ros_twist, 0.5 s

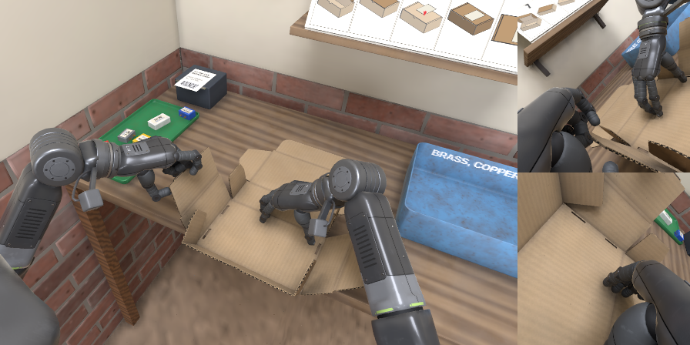R 605 -69 15, 7 1 -100, 17 98 2, 96, tips 14 -10 124, 21 102 125, 4 101 124, -13 102 121, -28 101 104. L 542 131 120, 36 -30 -88, -67 57 -47, 29, tips 17 -17 107, 16 -77 107, 6 -44 74, -10 -40 66, -22 -39 60. Base. Camera 124 -168 614, 69 24 -68, 37 -93 4

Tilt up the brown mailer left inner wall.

right_twist: {linear: {x: 0.000, y: 0.000, z: 0.000}, angular: {x: 0.00, y: 0.00, z: 0.00}}
right_gripper: {position: 0.093}
right_thumb: {thumb_x: 0.000, thumb_y: 0.000, thumb_z: 0.000}
right_index: {index_x: 0.000, index_y: 0.000, index_z: 0.000}
right_middle: {middle_x: 0.000, middle_y: 0.000, middle_z: 0.000}
right_ring: {ring_x: 0.000, ring_y: 0.000, ring_z: 0.000}
right_little: {little_x: 0.000, little_y: 0.000, little_z: 0.000}
left_twist: {linear: {x: -0.008, y: 0.012, z: -0.003}, angular: {x: 0.00, y: 0.00, z: 0.00}}
left_gripper: {position: 0.029}
left_thumb: {thumb_x: 0.000, thumb_y: 0.000, thumb_z: 0.000}
left_index: {index_x: 0.000, index_y: 0.000, index_z: 0.000}
left_middle: {middle_x: 0.002, middle_y: 0.000, middle_z: 0.000}
left_ring: {ring_x: 0.000, ring_y: 0.000, ring_z: 0.000}
left_little: {little_x: 0.000, little_y: 0.000, little_z: 0.000}
cmd_vel: {linear: {x: 0.000, y: 0.000}, angular: {z: 0.000}}
